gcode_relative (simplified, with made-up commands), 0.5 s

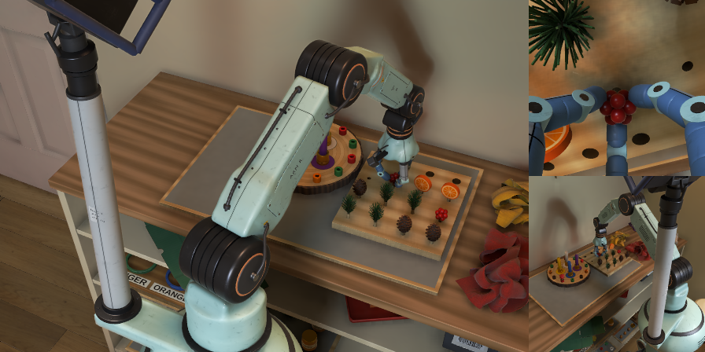R 575 -124 60, 6 -1 -100, 78 62 4, 22, tips 0 -18 146, 17 10 146, -17 10 146. Base. Camera -690 -456 1258, 64 35 -68, 45 -89 -4

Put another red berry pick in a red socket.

G91 G1 X4.5 Y6.9 Z34.8 A0.0 B0.0 C0.5 S7.7
